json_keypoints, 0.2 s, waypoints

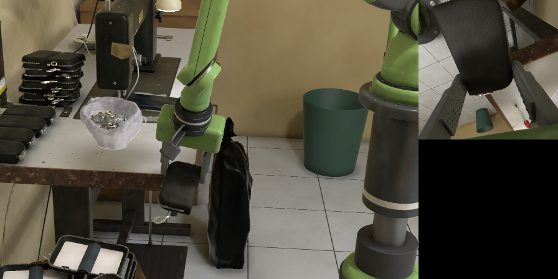R 383 -3 766, 11 -35 -93, 99 -8 15, 61. Camera 302 1142 1318, 3 -92 -39, -100 -5 4
{"arm": {"points": [369.9, 39.2, 877.0, 343.1, 0.0, 759.6, 423.0, -6.4, 771.4]}}

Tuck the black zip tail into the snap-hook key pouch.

{"arm": {"points": [400.0, 26.4, 888.4, 374.6, -2.9, 769.9, 435.3, -30.5, 783.2]}}
